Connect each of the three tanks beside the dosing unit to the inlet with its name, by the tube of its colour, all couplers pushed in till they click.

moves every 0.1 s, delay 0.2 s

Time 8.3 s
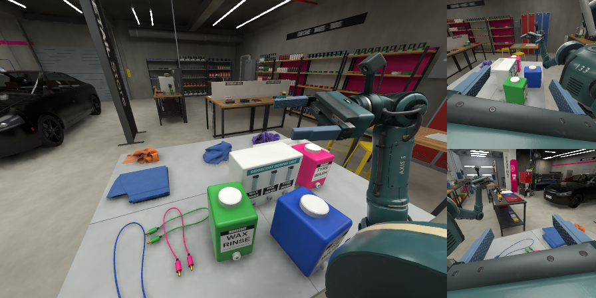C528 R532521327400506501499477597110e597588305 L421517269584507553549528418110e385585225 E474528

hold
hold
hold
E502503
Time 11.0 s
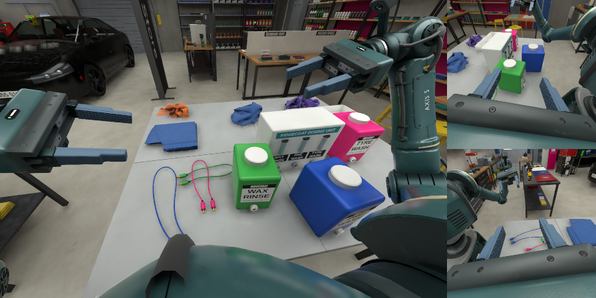C541 R536526330407529478473484595055e608570301 L468542303588537528522521405064e395586258 E485542

R489509508501486492500 L534547516495510512500
R489509509501486492491e481486521 L532549516495513513491
R489510509501486491500e485481518 L529551515496516513500
R490510508502487491500e487480516 L526552514497517512495
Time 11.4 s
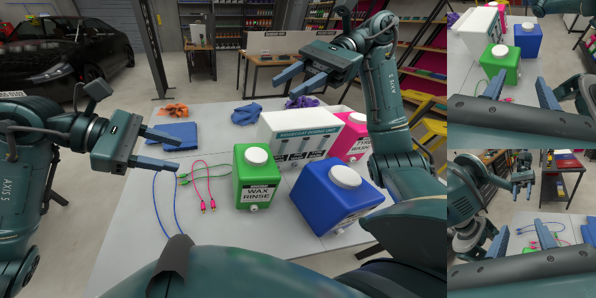C541 R532530333418541460452488587038e600565311 L482561310584553512504515401046e403587266 E485542

R490509508503487492500e485482515 L522553513498518512500
R489509509503486493500e484480515 L519554512499520512500
R489510510503486493500e485476514 L517556512499523512500
R490510509503486492497e492469509 L515555512500524511500
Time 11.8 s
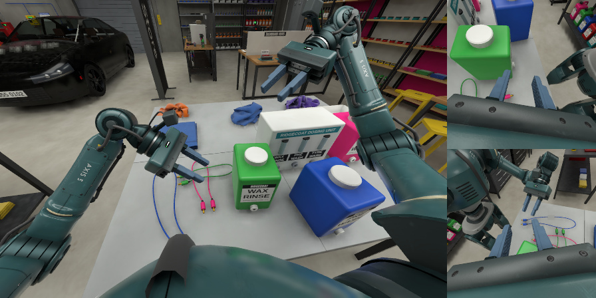C541 R527534336433551446434492575038e593556318 L492583316573567488475510404041e413587273 E485542

R490509509504486493500e494460508 L511555512502526510500
R490510510505486493500 L507555512503527510500
R490511511505487493500e490452504 L499553513503528509500
R490511511505487493500e486449502 L491551515504527508500
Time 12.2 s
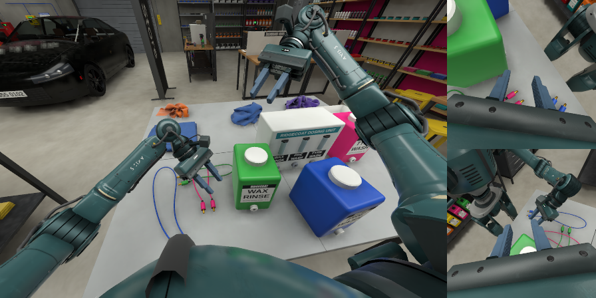C541 R522539340451561438419496559035e589542321 L497607321553577465441505420041e425584282 E485542

R489511513505488494500e478452502 L480549516504525507500
R486512513505489495500e470462504 L474545516504521506500
R488510512504493497500e475476503 L472537515503515504500
R492507509503496498500e483488502 L475528512502509502500
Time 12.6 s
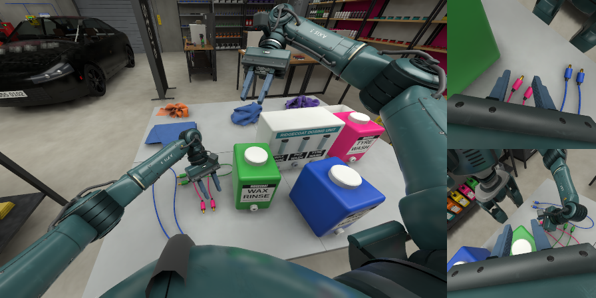C541 R517543345468569435410499543035e580523323 L490627327530583454416500446041e436578288 E485542

R496504505 L482518508
L489511505501501500500
L494505502
L498501501
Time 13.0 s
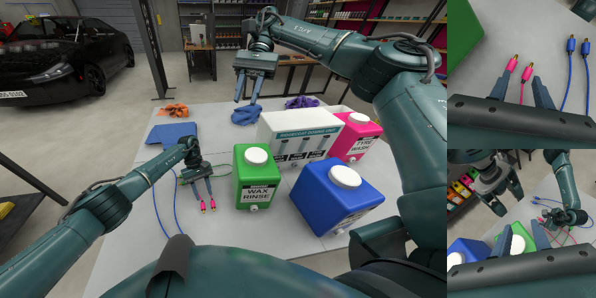C541 R515545347472571435408500540035e575520323 L482636331525585453412500453041e439577289 E485542

hold
hold
L500506495500501500496
L499512490
L499517488500501500500
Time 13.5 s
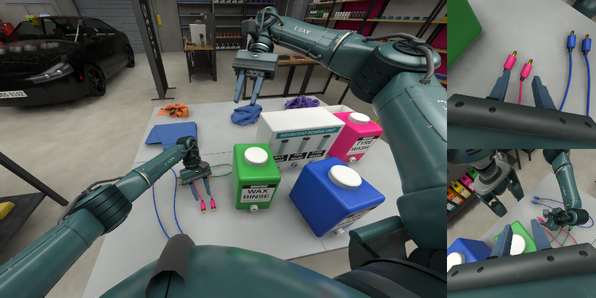C541 R515545347472571436408500540035e575520323 L482637330525585453412500453037e438577289 E485542

L500517490
L501516493
L501511496
hold
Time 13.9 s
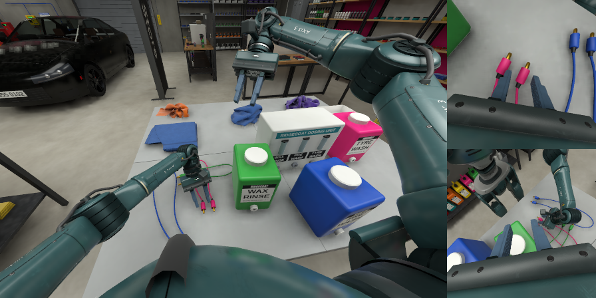C541 R515545347472571436408500540035e575520323 L481644326524585453411500454037e437582286 E485542

L500502500
hold
L500500500500500500463
hold
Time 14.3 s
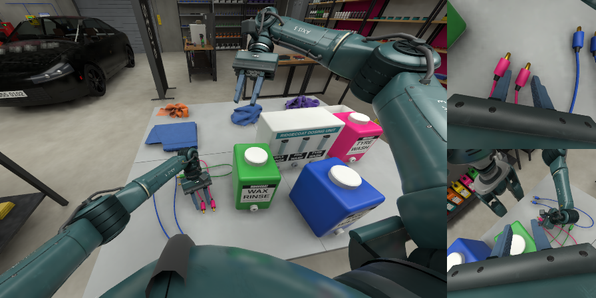C541 R515545347472571436408500540035e575520323 L482646326524585453411500454037e437582286 E485542

hold
hold
hold
hold
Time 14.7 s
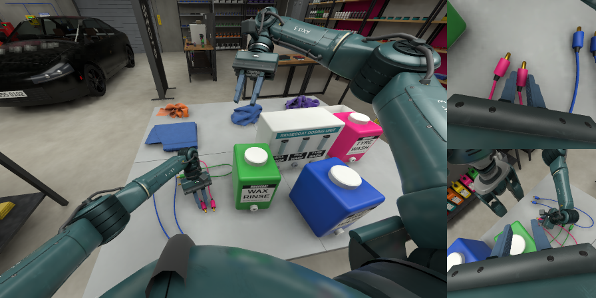C541 R515545347472571436408500540035e575520323 L482646326524585453411500454017e437582286 E485542

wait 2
R497508498 L499493500
R494517496500499500503 L496485501
R490531493501495500500 L483480502500499500500
R486542491502491499500 L469481502500498500500
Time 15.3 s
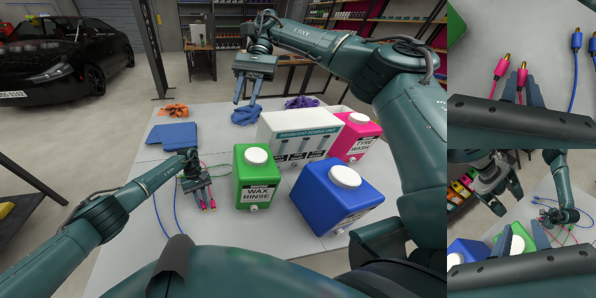C541 R514548347472571435408500540038e576521324 L481643326524585453411500454017e435582286 E485542

R483550489503487498500e487516506 L456487502500495500500
R482553489504485499500e482515507 L450493503499492500500
R483554489504483499500 L447497502499491500500
R484553489505483499500 L448497503499491500500
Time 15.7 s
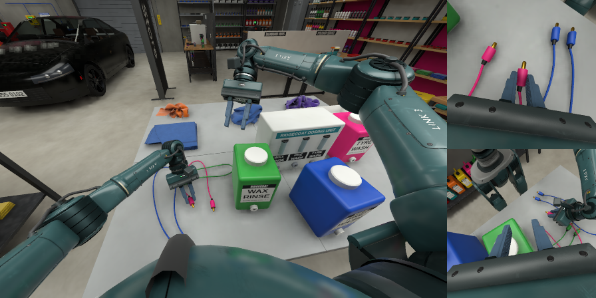C541 R508568342484574434403500524038e571528326 L465637327528585455415500448017e422580283 E485542

R483554489505483499500 L449497503499491500500
R483554490505483500500 L452497503499492500500e480496490
R483554490505483500500 L460498502500494500500
R483555490505483501500 L467499501500496500500
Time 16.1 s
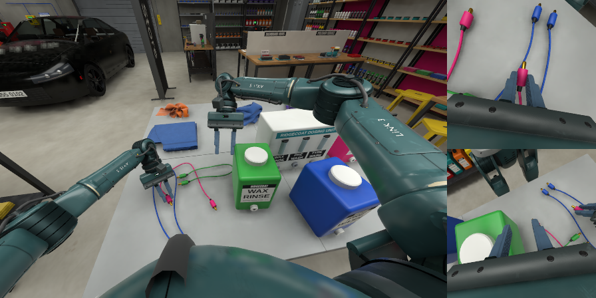C541 R501590338501578437400500499038e561537328 L443635328533584458422500438017e411578279 E485542

R483553491505483501500e469520499 L478498501500498500500
R483553491505483501500 L487499501
R482552491505484501500 L494500500
R483550491504485501500
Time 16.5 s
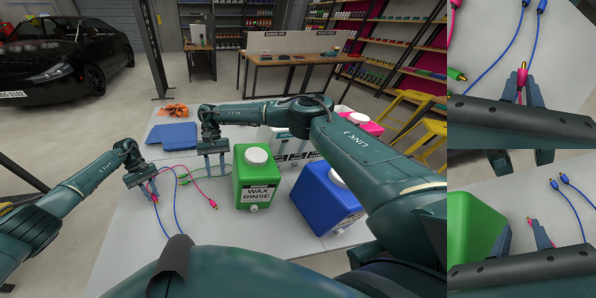C541 R493613333515582445404500474038e548546328 L433635328535584459424500434017e407577277 E485542

R485543492503489501500
R488535493502494501500
R492523496501498500500
R495514498501499500500
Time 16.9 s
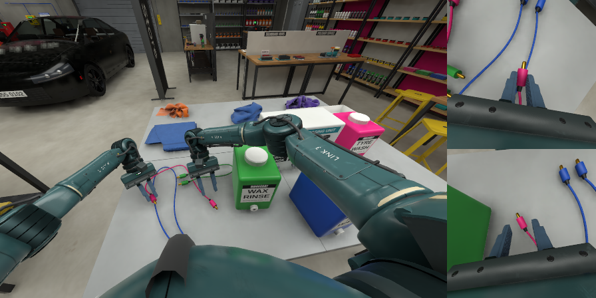C541 R487631330522584451409500458038e537556324 L432635328535584459424500435017e407577277 E485542

R498506499
hold
R500500500
hold
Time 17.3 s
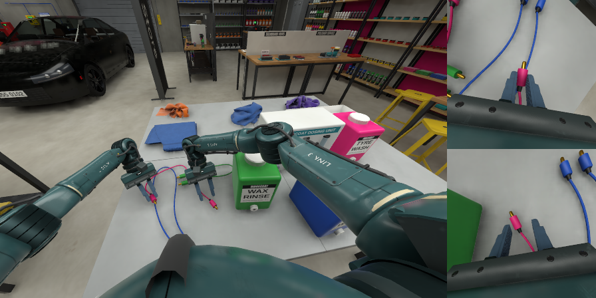C541 R486635329523585452409500458038e535559323 L432635328535584459424500435017e407577277 E485542

hold
R505507499499499500500
R509514498
R511519497500498500500
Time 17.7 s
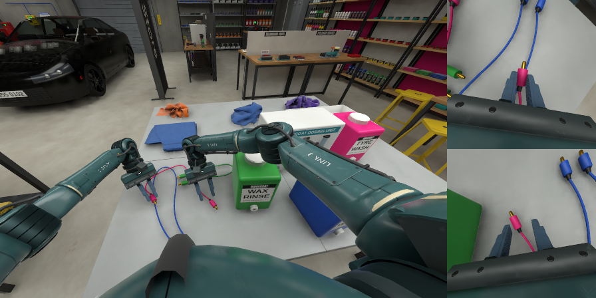C541 R486636329523585452410500457038e535559323 L432635328535584459424500435017e407577277 E485542

R509519496
R506516496500499500500
R503512497
hold
